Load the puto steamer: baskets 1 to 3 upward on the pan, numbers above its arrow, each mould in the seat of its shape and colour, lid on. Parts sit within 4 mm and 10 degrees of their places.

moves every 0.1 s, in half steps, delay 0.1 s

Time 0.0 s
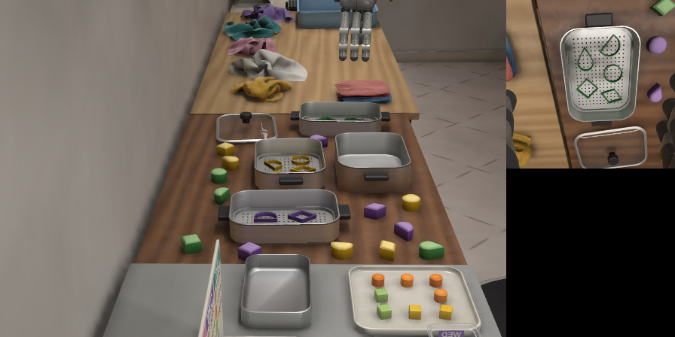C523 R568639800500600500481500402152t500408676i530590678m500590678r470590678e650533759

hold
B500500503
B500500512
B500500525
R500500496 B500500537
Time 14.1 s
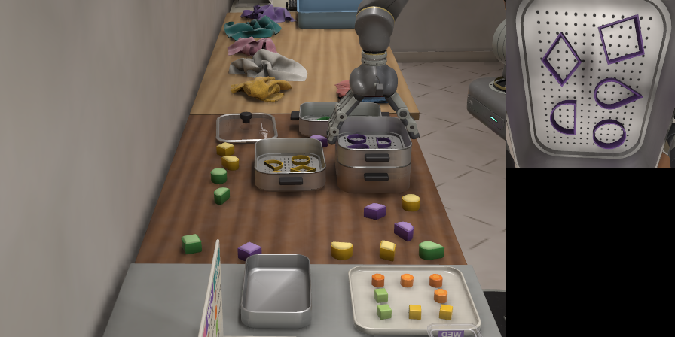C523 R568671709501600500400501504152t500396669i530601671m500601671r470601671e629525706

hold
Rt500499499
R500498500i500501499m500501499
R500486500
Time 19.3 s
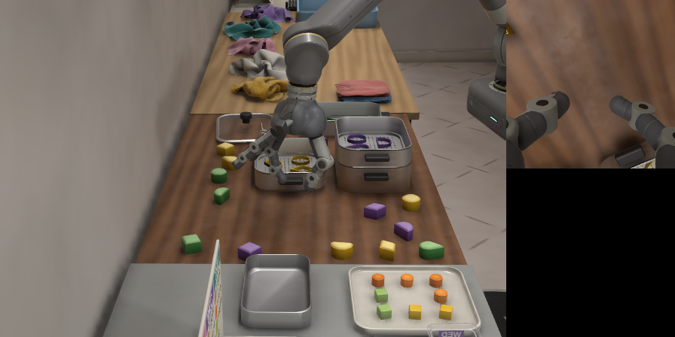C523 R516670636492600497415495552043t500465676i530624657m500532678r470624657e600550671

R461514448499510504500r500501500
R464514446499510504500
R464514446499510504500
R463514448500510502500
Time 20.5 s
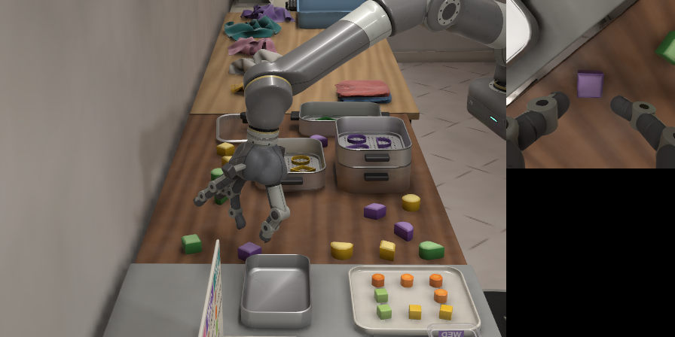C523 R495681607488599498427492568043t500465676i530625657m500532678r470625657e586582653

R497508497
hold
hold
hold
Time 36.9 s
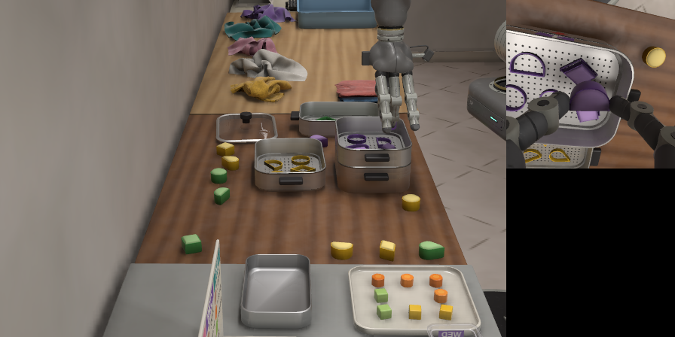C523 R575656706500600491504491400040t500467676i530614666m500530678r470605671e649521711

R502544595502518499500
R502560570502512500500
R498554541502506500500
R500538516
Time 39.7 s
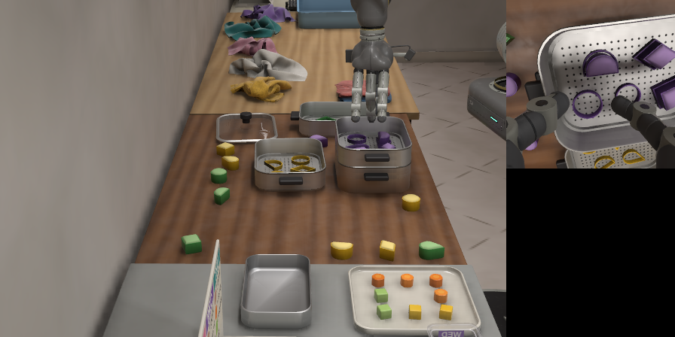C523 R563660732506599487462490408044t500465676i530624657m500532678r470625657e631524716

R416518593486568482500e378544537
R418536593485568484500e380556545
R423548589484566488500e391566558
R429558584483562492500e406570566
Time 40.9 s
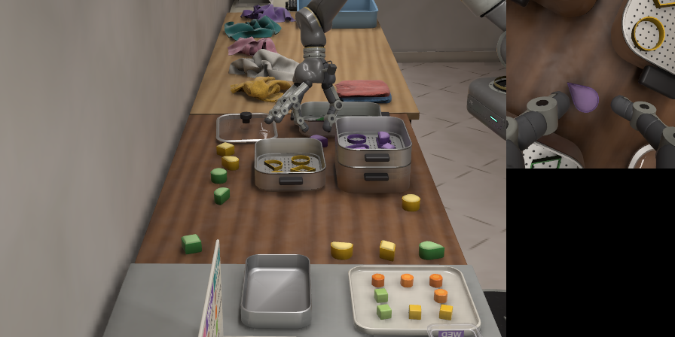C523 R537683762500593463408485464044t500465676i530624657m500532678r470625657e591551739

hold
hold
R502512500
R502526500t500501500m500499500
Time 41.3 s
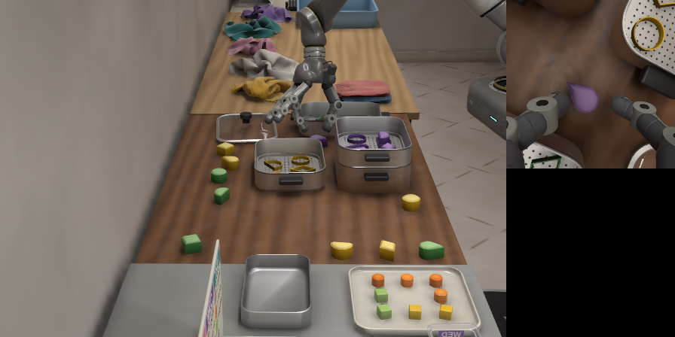C523 R537684762500593463408485464044t500465676i530624657m500532678r470625657e590552739

R500532500502500500500t500504499i500499502m500494498r500497503
R500530500t500503500i500501500m500496500r500501500
R500522498t500505500m500495500
R500514502m500497501r500501499
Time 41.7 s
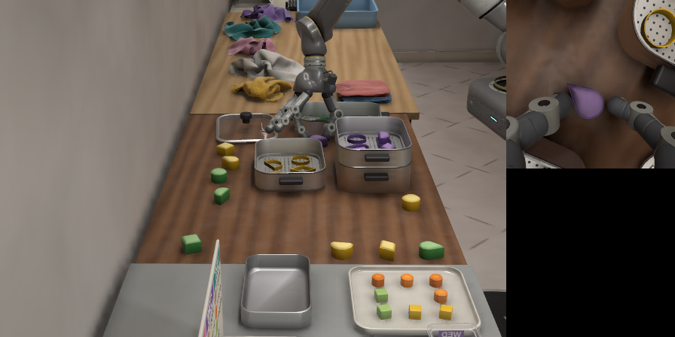C523 R537691761500593463408485464034t500469676i530625656m500527678r470624657e588555740

Rt500505500m500496500
R500502500t500505500m500495500
Rt500501500i500499501m500498500
Rt500503499i500497503m500494498r500499500
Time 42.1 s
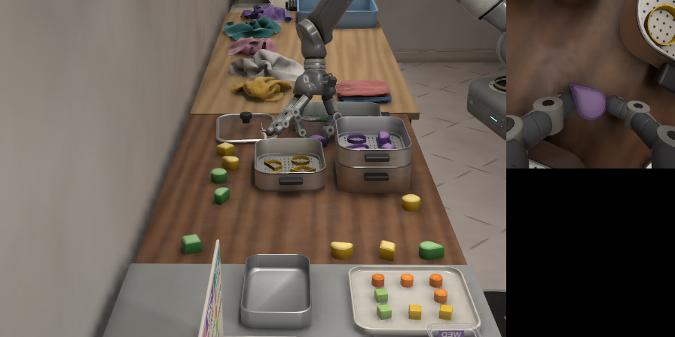C523 R537691762500593463408485464031t500472676i530625657m500526679r470623659e588555741

R502498499500502500500i500493506m500493498r500496503
R502490500500510500500t500505499i500492507m500492498r500495504
R501482502500522500500i500493506r500497502
R505480503500542500500i500494504r500499501
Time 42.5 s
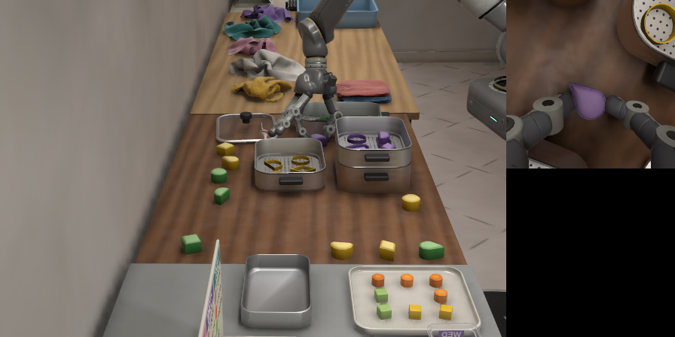C523 R537689762495593464404485476030t500472676i530617664m500525678r470612667e589553740

R508482502500558500500
R508488502500560500500
R506496501500554500500i500494504r500501499
R504506501500538500500i500492505
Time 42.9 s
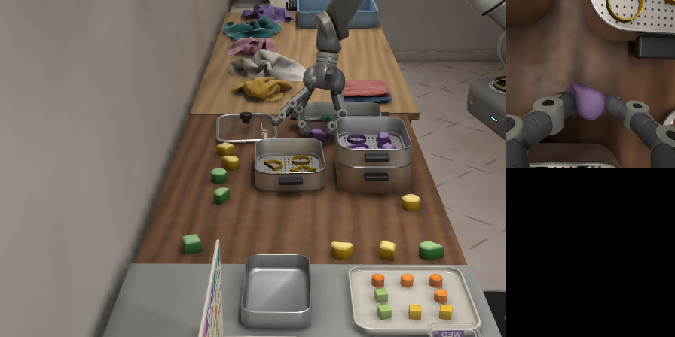C523 R539687762481593468402486515030t500472676i530612667m500525678r470613666e594547736

R504510501500522500500
R502508500i500495503r500498501
Ri500498501r500497502
Rr500496503
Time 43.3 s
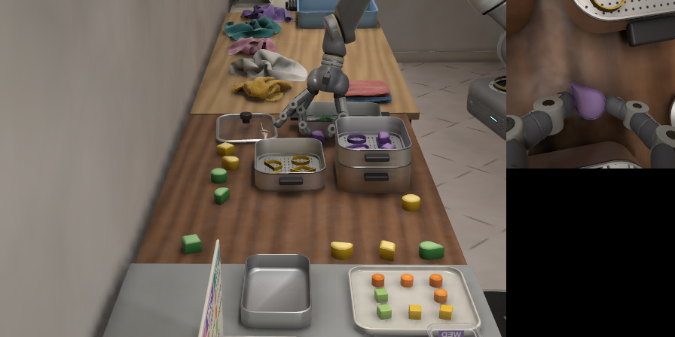C523 R539688763478593470404486525030t500472676i530604671m500525678r470611668e594547736

Rr500496502
R500500500
R498506500t500504499i500502499m500495499r500500499
R498514500501498502500t500503499i500504498m500496499r500501500e490510500
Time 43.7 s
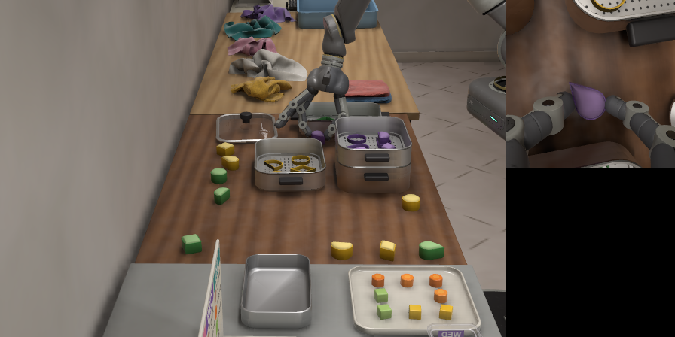C523 R539689763478593470404485524030t500472676i530605671m500525678r470608669e594547736

R498514500i500505497r500502499
R500510500500500500500t500502499i500503498m500497499
Rt500501500i500499500m500499500r500499500
Rt500499500i500497502m500501500
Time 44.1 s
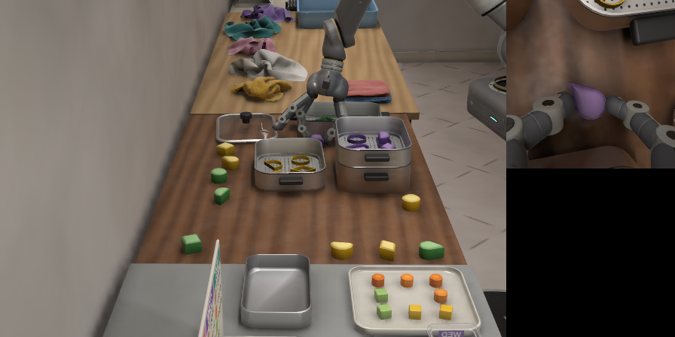C523 R539691763478593471404485524031t500471676i530607669m500526679r470608669e592549736

Rt500498500m500502500
Rt500496500m500503500
Rt500495500m500504500
Ri500509494m500505500r500508495
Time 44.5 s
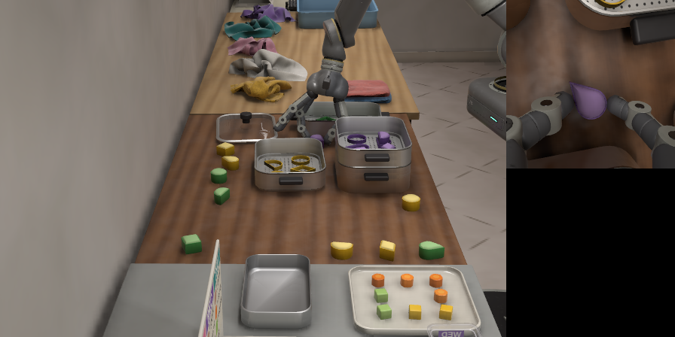C523 R539691763478593471404485524037t500468676i530606671m500529679r470608669e592549736

Ri500514491r500512492
Ri500514490r500512491
Ri500510492r500508493
Rm500500499r500505495
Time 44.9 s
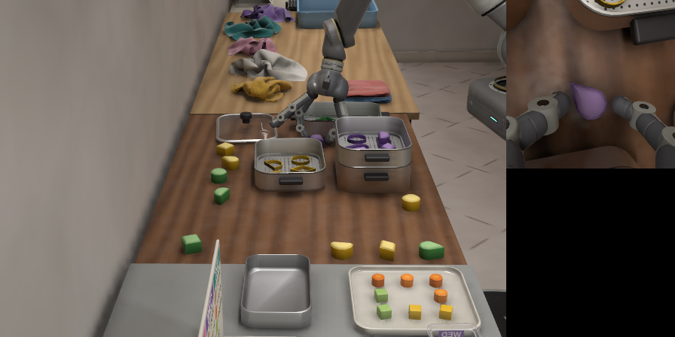C523 R539691763478593471404485524043t500466676i530621660m500532679r470621660e593549736

Ri500503497r500504497
Ri500502498
hold
hold
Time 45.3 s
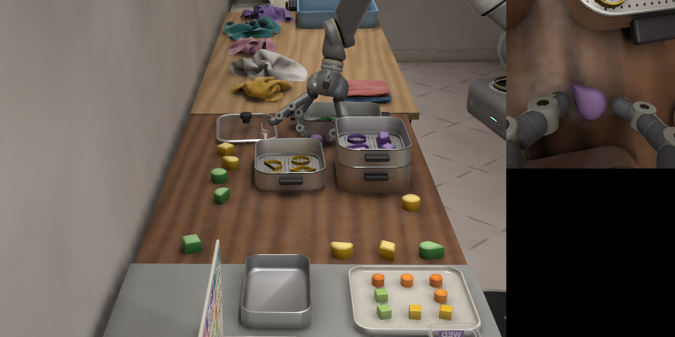C523 R539691763478593471404485524043t500466676i530624657m500532678r470625657e593549736

R500482500502500499500
R500462498507496498500
R499454496519490490500
R497460495531486483500
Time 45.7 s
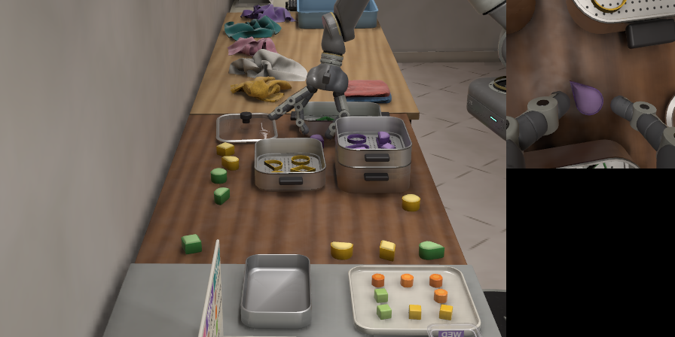C523 R539685763482596476403487519043t500466676i530624657m500532678r470625657e595544730

R493478494528486484500
R497498497519490490500
R500504502509496496500
hold
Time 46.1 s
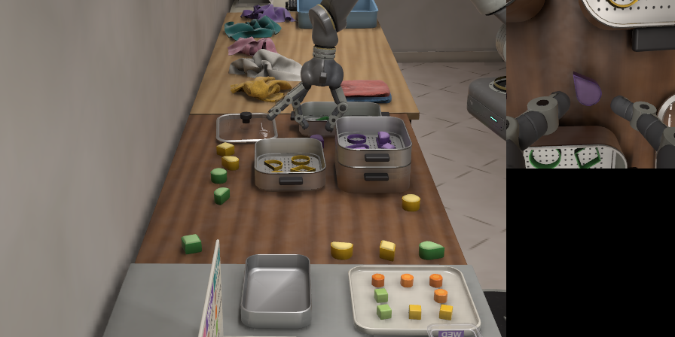C523 R538682762491599490401492511043t500466676i530624657m500532678r470625657e594543720

R500500498
hold
hold
hold
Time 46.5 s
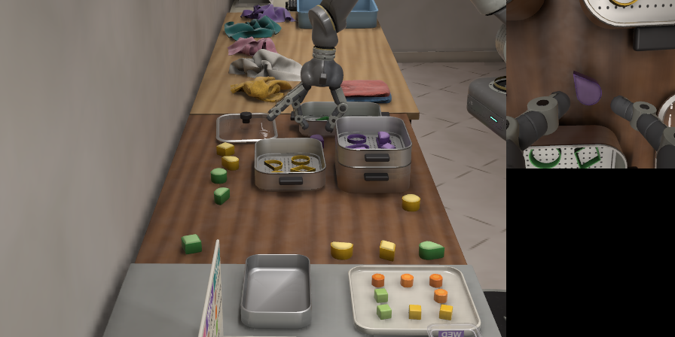C523 R538682762491599490401492511043t500466676i530624657m500532678r470625657e594543720

hold
hold
hold
R500514500
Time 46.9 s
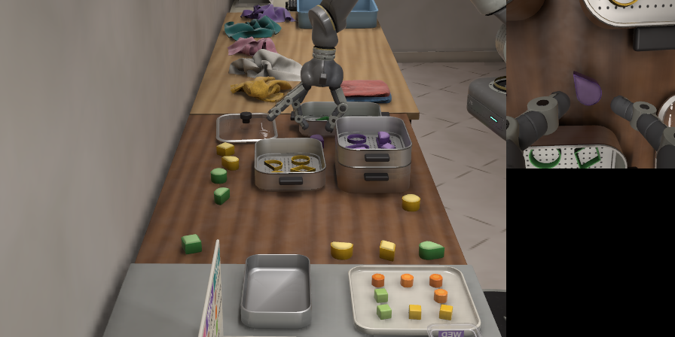C523 R538682762491599490401492511043t500466676i530624657m500532678r470625657e594543720

R498526500500502498500t500502500m500497501
R498532500t500504499i500499501m500496499r500499501
R500532500t500504500i500501500m500498500r500500499
R502524500t500505500m500495500
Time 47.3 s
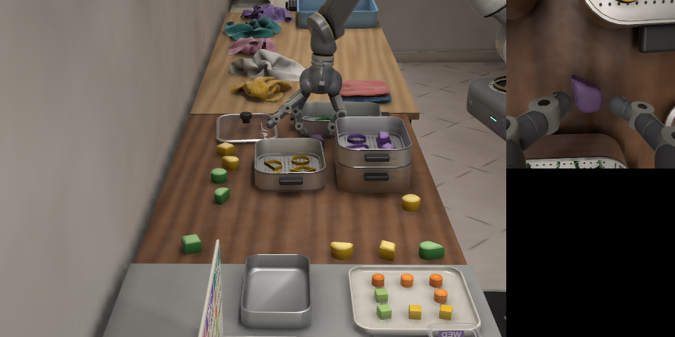C523 R538690762492599491401493512037t500469676i530625657m500529678r470623659e590547722

R500514500t500505500r500501499
Rt500505500m500496500
Rt500505500m500495500
Rt500502499m500497499
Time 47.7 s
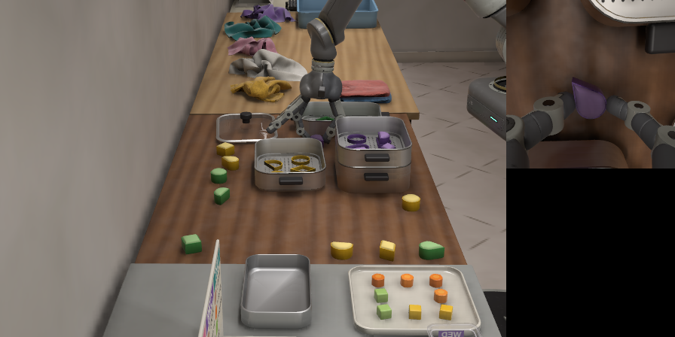C523 R538691762492599491401493512030t500473676i530624658m500526678r470622659e589548722

Rt500503499i500497502m500493498r500499501
R500498498i500494505r500495504
R503478497500502500500t500505499i500494505m500493498r500494505
R504454493500508500500i500497503r500495504
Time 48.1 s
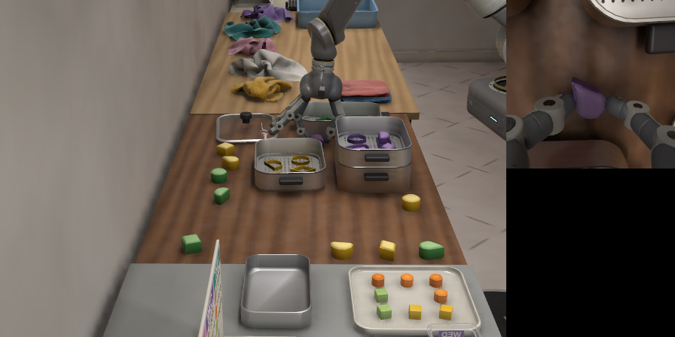C523 R538689762492599491401493512029t500473676i530616665m500525678r470618663e591546721

R509424478500526502500i500499501r500495504
R515404462501544502500
R522412452501554502500
R523432448500558502500
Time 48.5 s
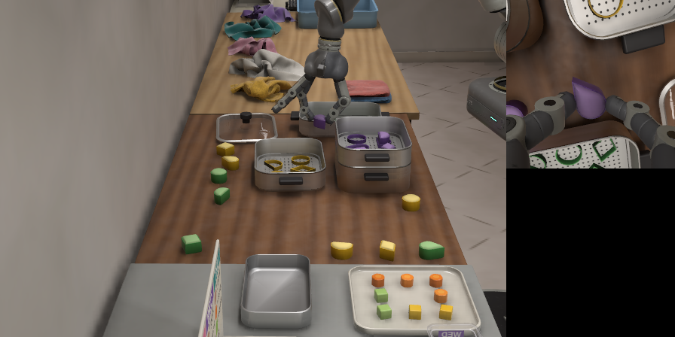C523 R542669753486599495412490546029t500473676i530615666m500525678r470613667e605535711

R520448451500556500500i500499501
R519458455500552500500e555476451
R519464455502550500500e551482457
R517470457502550500500
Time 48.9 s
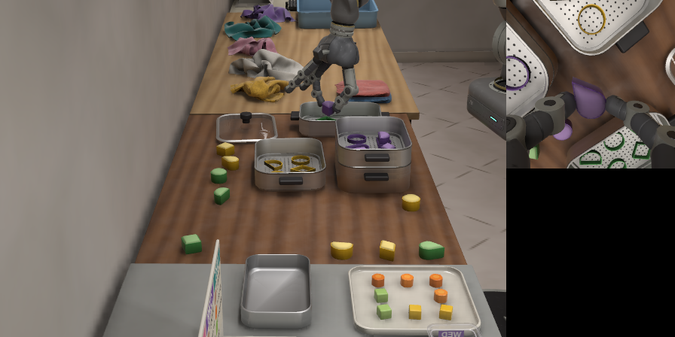C523 R546660744485599501434489574029t500473676i530614666m500525678r470613667e619529701

R516476459502548500500
R516480459502546499500
R516482459502546499500
R516484459500546500500e534494479
